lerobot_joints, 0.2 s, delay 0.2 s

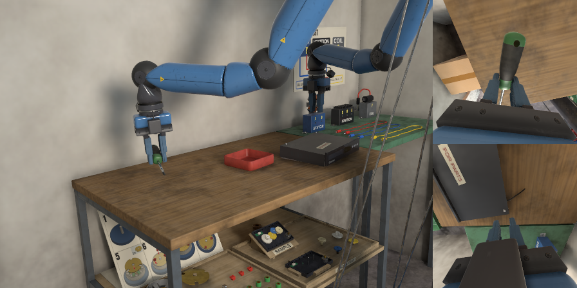R joints 10 22 77 0 -100 -109, 564 -296 149, 0 1 -100, 99 16 0, 22. L joints 34 23 72 2 -96 124, 494 479 126, 0 -5 -100, -39 -92 5, 26. Torso joints 795. Base. Camera -465 1035 427, 76 -61 -24, -63 -77 -4
{"right_j1.pos": 9.6, "right_j2.pos": 22.2, "right_j3.pos": 77.1, "right_j4.pos": 0.3, "right_j5.pos": -99.7, "right_j6.pos": -108.7, "right_grip.pos": 23, "left_j1.pos": 33.6, "left_j2.pos": 23.1, "left_j3.pos": 71.6, "left_j4.pos": 2.4, "left_j5.pos": -96.3, "left_j6.pos": 123.6, "left_grip.pos": 28, "t1.pos": 795.0, "forward.pos": 0.0, "left.pos": 0.0, "turn_left.pos": 0.0}

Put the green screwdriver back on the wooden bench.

{"right_j1.pos": 9.6, "right_j2.pos": 22.2, "right_j3.pos": 77.1, "right_j4.pos": 0.0, "right_j5.pos": -99.4, "right_j6.pos": -108.9, "right_grip.pos": 23, "left_j1.pos": 34.6, "left_j2.pos": 24.7, "left_j3.pos": 69.1, "left_j4.pos": 0.0, "left_j5.pos": -93.8, "left_j6.pos": 125.6, "left_grip.pos": 0, "t1.pos": 795.0, "forward.pos": 0.0, "left.pos": -0.1, "turn_left.pos": 0.0}
